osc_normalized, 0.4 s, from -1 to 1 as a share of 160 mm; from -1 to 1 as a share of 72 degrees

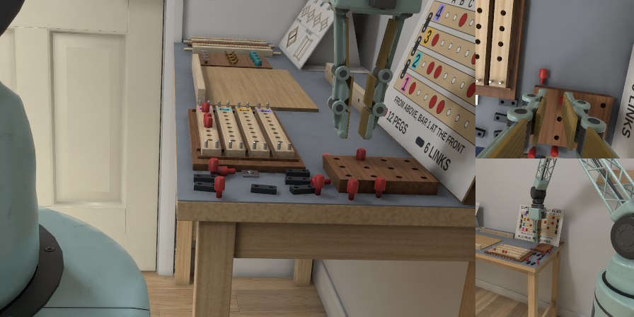R 646 -430 78, 1 1 -100, -1 -100 -1, 24. Camera -285 -147 327, 94 -12 -32, -10 -99 6

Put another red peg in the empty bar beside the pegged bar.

[-0.045, -0.072, -0.011, 0.000, 0.000, 0.000, 0.73]
